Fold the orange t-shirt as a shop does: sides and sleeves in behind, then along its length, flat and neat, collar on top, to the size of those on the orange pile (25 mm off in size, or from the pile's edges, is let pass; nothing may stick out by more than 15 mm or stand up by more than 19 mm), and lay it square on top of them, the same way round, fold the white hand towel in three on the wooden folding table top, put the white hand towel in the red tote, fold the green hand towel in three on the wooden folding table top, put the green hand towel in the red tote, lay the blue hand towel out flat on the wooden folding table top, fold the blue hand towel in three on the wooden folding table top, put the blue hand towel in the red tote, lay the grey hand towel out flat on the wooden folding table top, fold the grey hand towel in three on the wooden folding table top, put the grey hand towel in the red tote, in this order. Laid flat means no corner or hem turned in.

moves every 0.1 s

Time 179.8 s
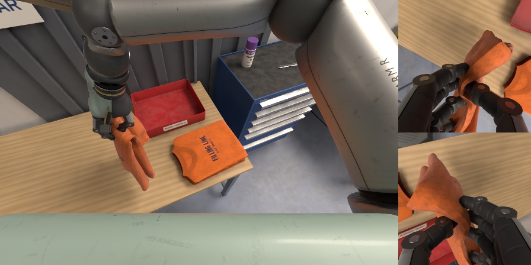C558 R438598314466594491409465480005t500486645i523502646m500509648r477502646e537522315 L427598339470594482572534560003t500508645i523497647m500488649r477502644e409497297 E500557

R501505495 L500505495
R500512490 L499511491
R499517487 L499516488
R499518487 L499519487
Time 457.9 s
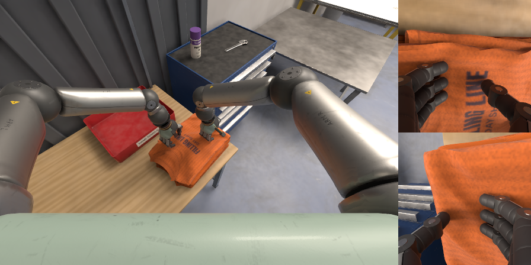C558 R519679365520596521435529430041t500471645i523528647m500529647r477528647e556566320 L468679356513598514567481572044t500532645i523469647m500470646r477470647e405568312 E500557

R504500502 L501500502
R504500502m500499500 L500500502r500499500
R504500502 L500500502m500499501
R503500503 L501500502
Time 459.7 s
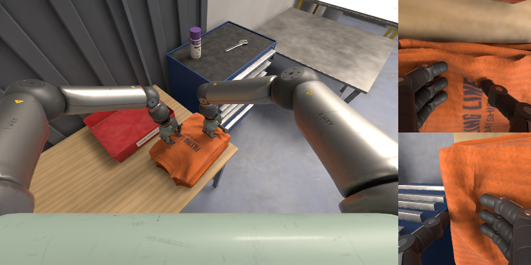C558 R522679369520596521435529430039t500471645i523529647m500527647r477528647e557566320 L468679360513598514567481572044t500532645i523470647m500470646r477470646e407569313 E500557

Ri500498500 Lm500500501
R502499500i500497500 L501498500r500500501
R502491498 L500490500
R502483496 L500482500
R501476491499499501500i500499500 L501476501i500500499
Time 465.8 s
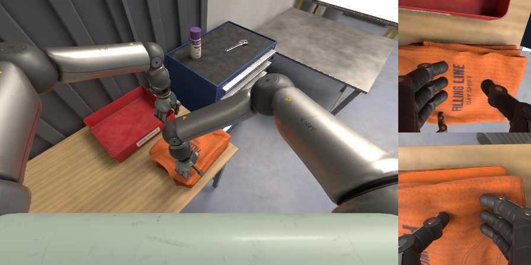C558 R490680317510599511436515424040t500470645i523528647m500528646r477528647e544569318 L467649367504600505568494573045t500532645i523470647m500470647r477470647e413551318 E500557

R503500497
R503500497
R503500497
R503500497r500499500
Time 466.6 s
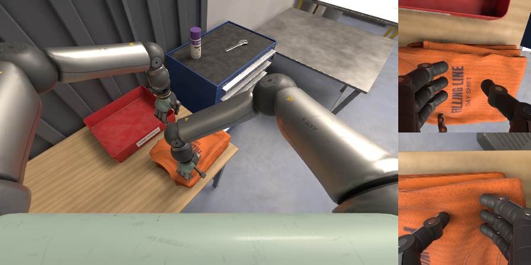C558 R492680316510599511437515424040t500471645i523528647m500528647r477528647e545569318 L467649367504600505568494573045t500532645i523470647m500470647r477470647e413551318 E500557

hold
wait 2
R503488499
R505476499
R509468501499499501500
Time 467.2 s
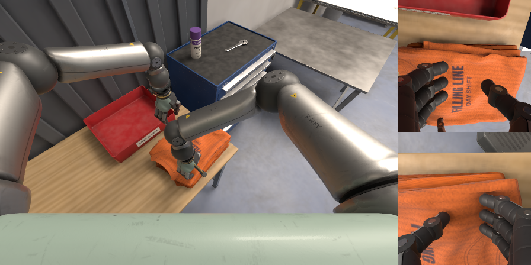C558 R493675315510599511437515424040t500471645i523528647m500528647r477527647e547566319 L467649367504600505568494573045t500532645i523470647m500470647r477470647e413551318 E500557

R512464502498498503500
R516461502496496503500i500499500e529464507
R519459502495496503500e527456505
R520460502495496503500
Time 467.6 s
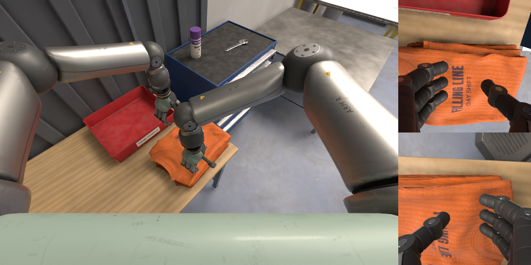C558 R499658316505600506440508421040t500471645i523528647m500528647r477527647e558551322 L467648367504600504568494573045t500532645i523470647m500470647r477470647e413551318 E500557

R518463502496496504500
R517468502496497503500
R514475501497497502500
R508486500
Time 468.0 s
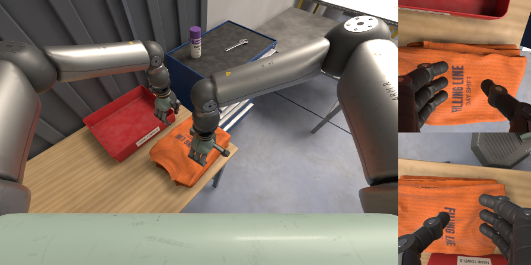C558 R506644317500600501444501417040t500471645i523527647m500528647r477527647e571541321 L467648367504600505568494573045t500532645i523470647m500470647r477470647e413550318 E500557

R502494500
R500499499
hold
hold
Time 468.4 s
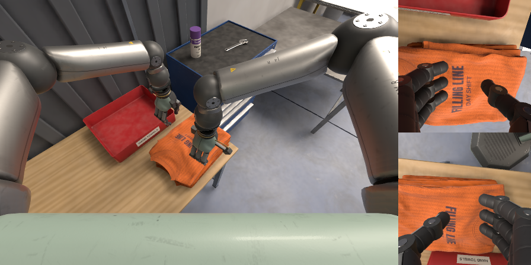C558 R507643318500600501444501417040t500471645i523527647m500528647r477527647e573541320 L467648367504600505568494573045t500532645i523470647m500470647r477470647e413550318 E500557

hold
L503506497499498501500t500503500i500497500m500497500r500497500
L504514496498495501500t500507500i500494500m500494500r500494500
L505519495498493502500t500510500i500491500m500491500r500491500
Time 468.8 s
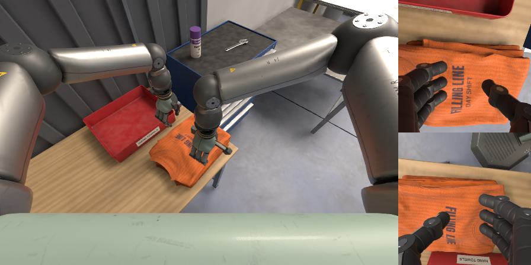C558 R506643318500600501444501417040t500471645i523527647m500528647r477527647e572541320 L468651367503600503565496576049t500534645i523467647m500467647r477467647e415552318 E500557

L505522494498491502500t500510500i500490500m500490500r500490500
L506524493497490502500i500493500
L506526494497490502500e520516503
L506526494498491502500e521515503
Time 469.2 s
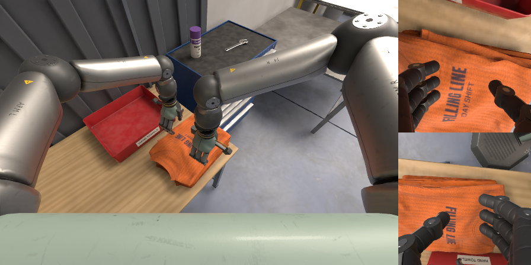C558 R506643318500600501444501417040t500471645i523527647m500528647r477527647e572541320 L470662364500600499554501584067t500543645i523458647m500458647r477458647e421559319 E500557

L505526494498492502500
L504525495
L503523497
L501520497
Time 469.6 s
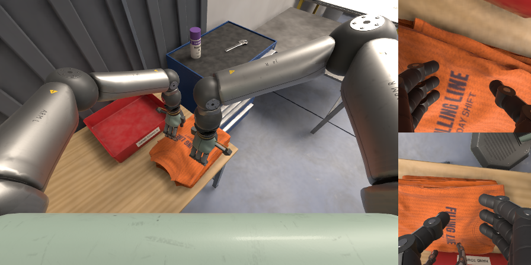C558 R506644317500600501444501417040t500471645i523527647m500528647r477527647e572541320 L472673363498600497548504588068t500543645i523458647m500458647r477458647e427567319 E500557

L501517498
L501510498
hold
hold
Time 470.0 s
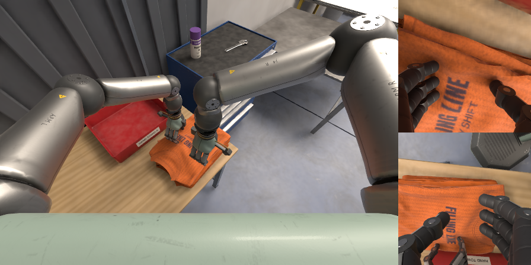C558 R506644318500600501444501417040t500471645i523527647m500528647r477527647e572541320 L472679363498600497548503588068t500543645i523458647m500458647r477458647e429570319 E500557

hold
hold
Lr500500499
L500500499
L500501499
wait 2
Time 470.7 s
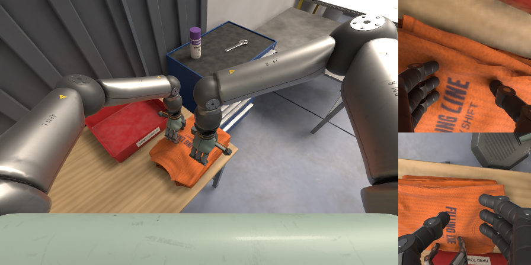C558 R506644318500600501444501417040t500471645i523527647m500528647r477527647e572541320 L472680363498600497548503588068t500543645i523458647m500458647r477457646e429570319 E500557

L500500499
L500501499500499500500r500500501
L500501498t500501500
hold
L500500499r500501500
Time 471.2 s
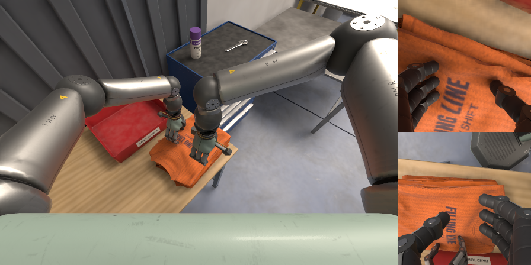C558 R506644318500600501444501417040t500471645i523527647m500528647r477527647e572541320 L472680363498600497547504588069t500544645i523458647m500458647r477457647e429570319 E500557

L500501499
hold
hold
L500501499
hold
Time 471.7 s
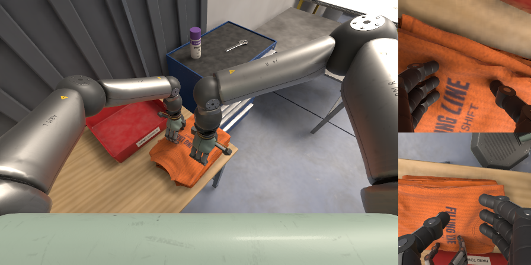C558 R506644318500600501444501417040t500471645i523527647m500528647r477527647e572541320 L472680363498600497547504588069t500544645i523458647m500458647r477458647e429571319 E500557

hold
Lm500500499
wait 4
L499501500t500501500
L498501501
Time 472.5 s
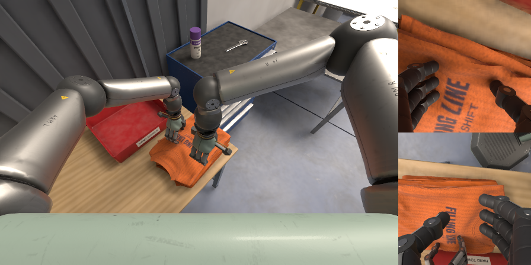C558 R506644318500600501444501417040t500471645i523527647m500528647r477527647e572541321 L472681363499600497547504588069t500544645i523458647m500458646r477458647e429571319 E500557

L498500502
L497500502
L497501502
L497501503
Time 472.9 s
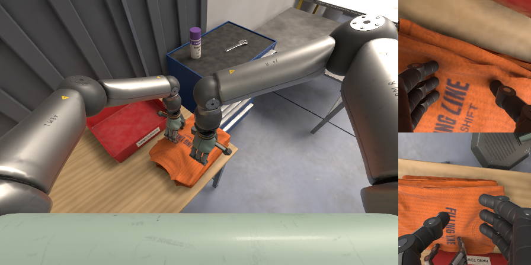C558 R506644318500600501444501417040t500471645i523527647m500528647r477527647e572541321 L471681364499600497547504588069t500544645i523458647m500457646r477457647e430571319 E500557

L497501502
L496500502
L496501502
L496501503t500502500
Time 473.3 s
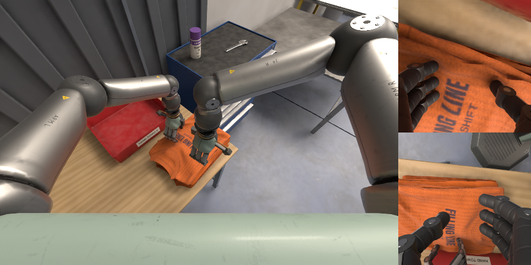C558 R506644318500600501444501417040t500471645i523527647m500528647r477527647e572541321 L470681365499600497547503588069t500544645i523457647m500457646r477458647e430571319 E500557

L497500502
L497500502m500500501
L497501501r500501500
hold
Lm500501500
hold
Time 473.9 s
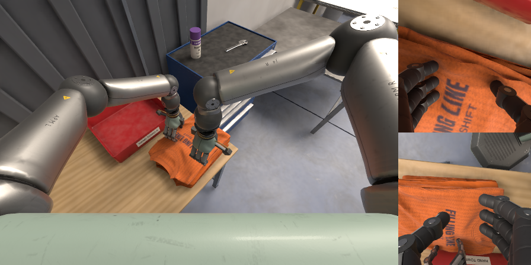C558 R506644318500600501444501417040t500471645i523527647m500528647r477527647e572541321 L470681366499600497547504588069t500544645i523457647m500457647r477458647e430571319 E500557

Lt500501500
L498496500
L498487500
L498478500501501500500
L498470499501504500500
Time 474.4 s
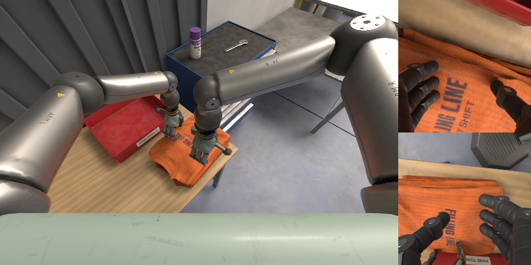C558 R506644318500600501444501417040t500471645i523527647m500528647r477527647e572541320 L469676366499600497548503588069t500545645i523457647m500458647r477458647e428568319 E500557

L498466499502507499500t500499500
L498464499503509498500r500499500
L496464499503510498500
L496466500502511498500
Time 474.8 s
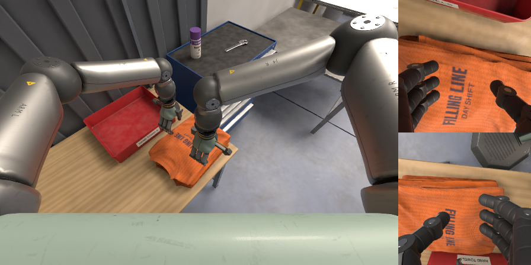C558 R506644318500600501444501417040t500471645i523527647m500528647r477527647e572541320 L468661367501600501558498581069t500544645i523457647m500458647r477458647e419558319 E500557

L497469500502510499500
L498473500502508499500
L498480500501505499500
L499490499
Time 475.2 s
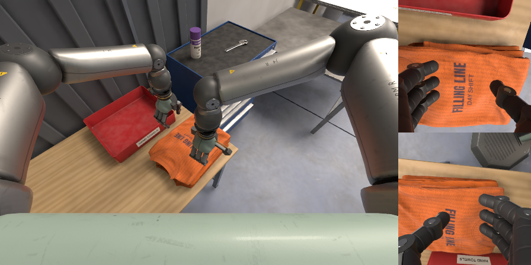C558 R506644318500600501444501417040t500471645i523527647m500528647r477527647e572541320 L467650367503600504568495573069t500544645i523457647m500458647r477457647e414551318 E500557

hold
hold
hold
hold
L503507499500498500500t500497500i500503500m500503500r500503500
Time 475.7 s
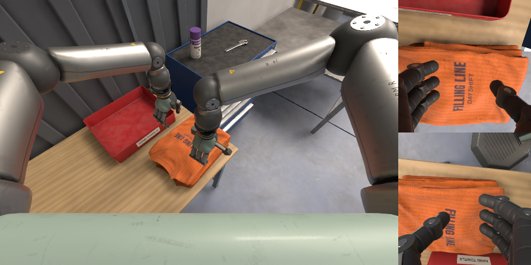C558 R506644318500600501444501417040t500471645i523527647m500528647r477527647e572541320 L467649367503600504568495574069t500544645i523457647m500458647r477458647e414551318 E500557

L505514499500496500500t500495500i500505500m500505500r500505500
L506519499499495501500t500495500i500505500r500505500
L507522499499493501500t500495500i500502500m500502500r500502500
L508525499498492501500t500499500i500501500m500501500r500501500
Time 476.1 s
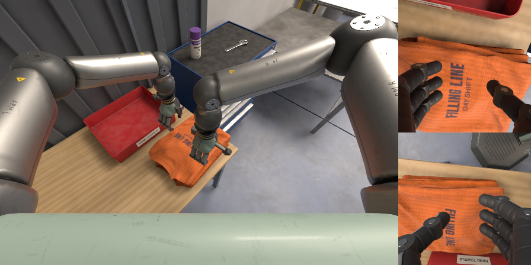C558 R506644318500600501444501417040t500471645i523527647m500528647r477527647e572541320 L470659367502600502561497579060t500539645i523462647m500462647r477462647e419556319 E500557

L507526499498492501500t500497500i500502500m500502500r500502500
L507526499499492501500t500499500i500501500m500501500r500501500
L506526499500493501500t500499500
L505525498t500501500
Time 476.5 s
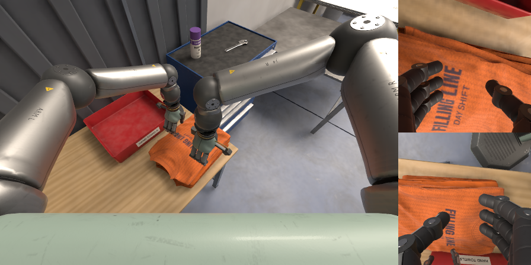C558 R506644317500600501444501417040t500471645i523527647m500528647r477527647e572541320 L472671367500600500552500585058t500538645i523463647m500463647r477463647e426564320 E500557

L503523498
L502521498500500500500
L500517498
L500509499
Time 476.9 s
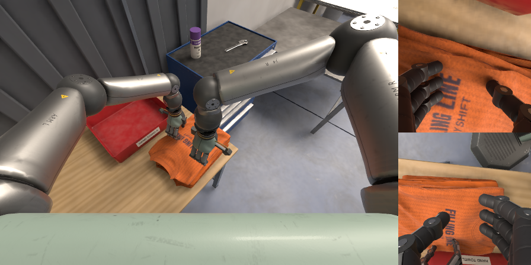C558 R506644317500600501444501417040t500471645i523527647m500528647r477527647e572541320 L473679367500600500552500586058t500539645i523463647m500463647r477463647e430570319 E500557

L500502499
hold
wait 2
L500500499
hold
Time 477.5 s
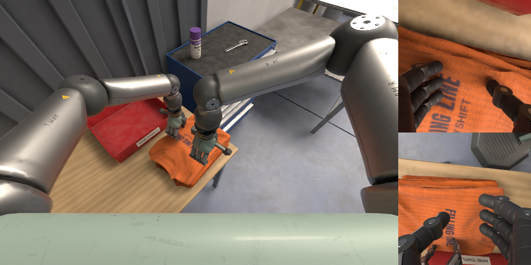C558 R506644318500600501444501417040t500471645i523527647m500528647r477527647e572541320 L473680367500600500552500586058t500539645i523463647m500463647r477463647e430571319 E500557

L500501498
Lr500501500
hold
L500500499
L500501499
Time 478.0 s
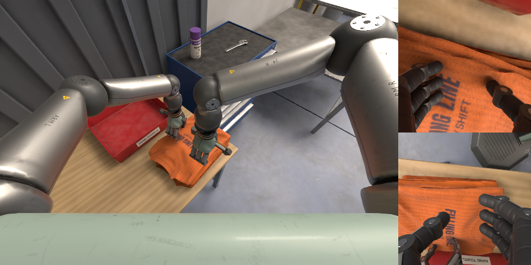C558 R506644318500600501444501417040t500471645i523527647m500528647r477527647e572541320 L473680367500600500552500586058t500539645i523463647m500463647r477463647e431571319 E500557

hold
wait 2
L500501499
hold
Li500501500m500500499
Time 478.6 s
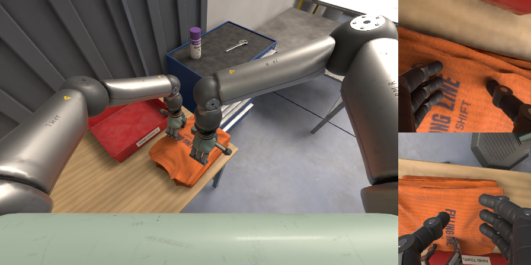C558 R506644318500600501444501417040t500471645i523527647m500528647r477527647e572541320 L473681367500600500552500586058t500539645i523463647m500463647r477463647e431571319 E500557

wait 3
L499501500
L498501501m500500501
L498500502
L497500502
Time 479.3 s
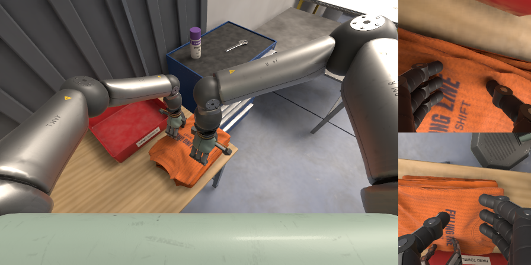C558 R506644318500600501444501417040t500471645i523527647m500528647r477527647e572541321 L473681368500600500552500586059t500539645i523463647m500462646r477463647e431571319 E500557

L497501502m500501500
L497501502
L497500502
L497500502
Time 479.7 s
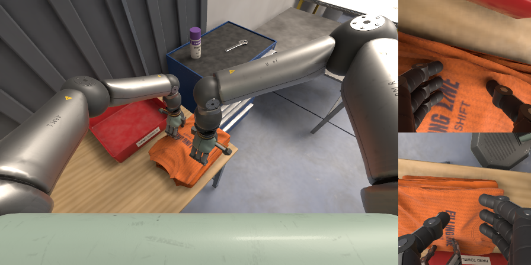C558 R506644318500600501444501417040t500471645i523527647m500528647r477527647e572541321 L472681369500600500552500586058t500539645i523463647m500463647r477463647e431571319 E500557

Lr500499500
hold
hold
hold
L499491500r500501500
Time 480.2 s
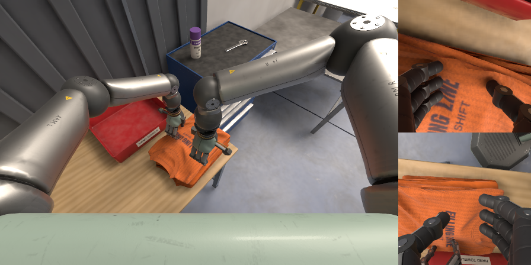C558 R506644318500600501444501417040t500471645i523527647m500528647r477527647e572541321 L472681369500600500552500586058t500539645i523463647m500463647r477463647e431571319 E500557

L498481499
L497472498501502500500
L496468497501505499500
L495465496501507499500i500499500
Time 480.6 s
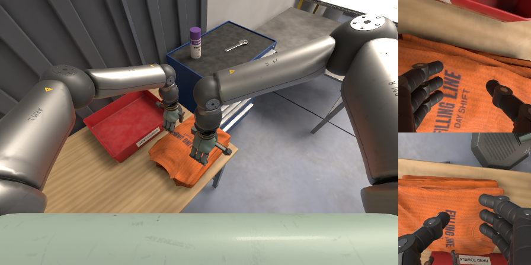C558 R506644317500600501444501417040t500471645i523527647m500528647r477527647e572541320 L470668369501600501556499583058t500539645i523463647m500463647r477463647e425564319 E500557

L495465495502508499500
L495465496502508499500
L494468497501508499500
L495472497501507499500
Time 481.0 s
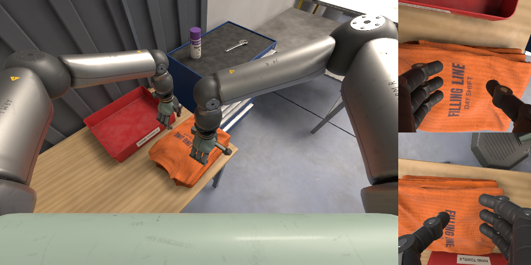C558 R506644318500600501444501417040t500471645i523527647m500528647r477527647e572541320 L468655368502600504564496576058t500539645i523463647m500463647r477463647e417555319 E500557

L496477497501505499500
L498486497
L500495498
hold
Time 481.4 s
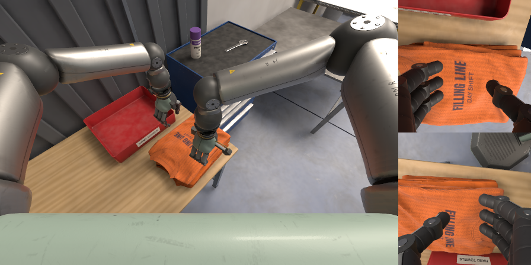C558 R507644318500600501444501417040t500471645i523527647m500528647r477527647e572541320 L467649367503600504568494573058t500539645i523463647m500463647r477463647e413552318 E500557

hold
R504498503t500499500i500502500m500501500r500502500 L496497497t500502500i500498500m500498500r500498500
R508495507500499500500t500495500i500505500m500505500r500505500 L491493494502499499500t500505500i500495500m500495500r500495500
R512493512500498500500t500492500i500508500m500508500r500508500 L485490491503497498500t500508500i500492500m500491500r500491500
